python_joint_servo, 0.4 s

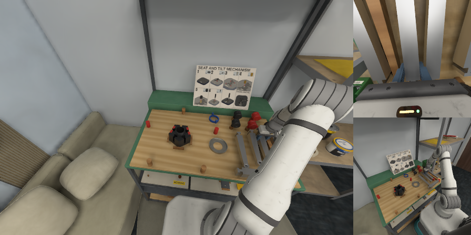R joints 33 44 96 7 34 142, 572 -309 54, 13 0 -99, 1 100 0, 35. Torso joints 497. Base. Camera 6 161 737, 71 10 -70, 14 -99 0
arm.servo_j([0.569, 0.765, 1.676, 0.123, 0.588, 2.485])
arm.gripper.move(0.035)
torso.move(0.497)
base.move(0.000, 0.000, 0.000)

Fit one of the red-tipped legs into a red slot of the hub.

arm.servo_j([0.526, 0.668, 1.617, 0.022, 0.831, 2.534])
arm.gripper.move(0.000)
